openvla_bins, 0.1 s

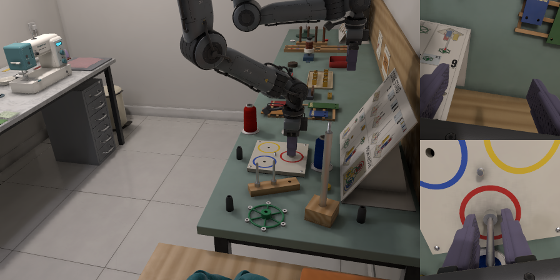R 274 31 1282, 7 88 46, 28 -46 84, 28. L 498 -274 1356, 7 88 47, 28 -47 84, 94. Base. Camera 688, -7 -88 -47

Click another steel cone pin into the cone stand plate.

127 118 122 128 128 128 77 128 128 128 128 128 128 255 128 128 128
